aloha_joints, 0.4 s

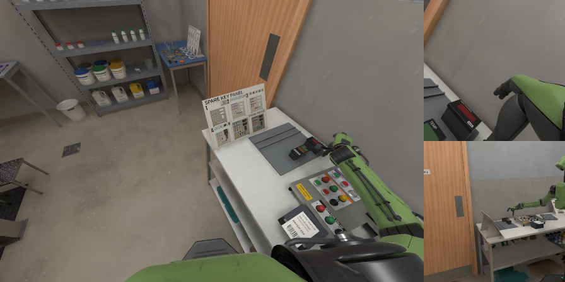R joints -1 58 79 -40 72, 507 -652 137, 34 -32 -88, 58 -67 47, 96, tips 15 -12 123, 24 105 124, 7 106 125, -10 40 66. Torso joints 806. Base. Camera 127 -9 698, 64 -7 -76, -10 -99 0
[-0.010, 1.008, 1.372, -0.699, 1.251, 1.00, 0.015, -0.012, 0.123, 0.024, 0.105, 0.124, 0.007, 0.106, 0.125, -0.010, 0.040, 0.066, 0.806, 0.000, 0.000, 0.000]

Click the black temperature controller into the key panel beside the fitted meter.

[0.267, 0.799, 1.346, -1.118, 1.091, 1.00, 0.015, -0.012, 0.123, 0.024, 0.105, 0.125, 0.007, 0.106, 0.125, -0.010, 0.040, 0.066, 0.806, 0.000, 0.000, 0.000]
